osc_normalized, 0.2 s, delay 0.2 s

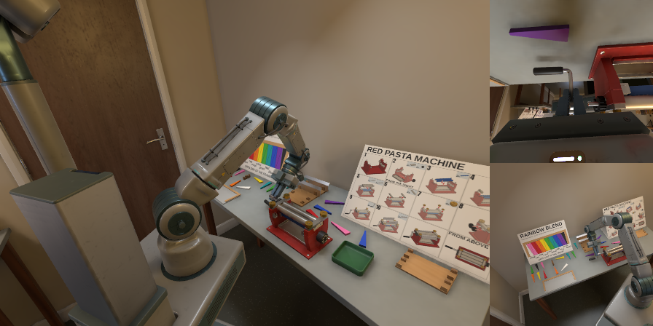R 456 -135 861, -63 39 -68, -50 -87 -4, 7. Base. Camera -308 -415 1371, 82 42 -38, 40 -91 -13

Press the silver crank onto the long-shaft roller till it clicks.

[-0.026, -0.051, -0.002, 0.007, 0.010, 0.000, 0.99, 0.000, 0.000, 0.000]
